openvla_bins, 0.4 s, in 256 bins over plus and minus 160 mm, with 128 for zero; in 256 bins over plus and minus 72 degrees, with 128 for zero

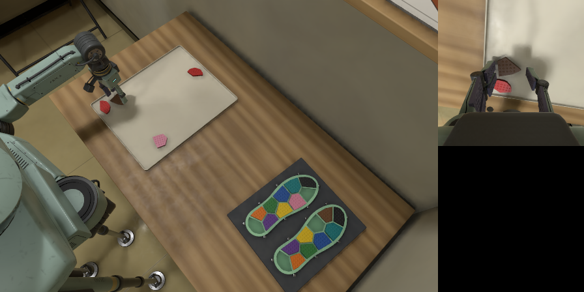R -379 -190 1085, 1 41 91, 81 53 -24, 60. Base. Camera 962, 0 -40 -91

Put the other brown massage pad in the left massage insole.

126 128 129 128 128 127 127 128 128 128
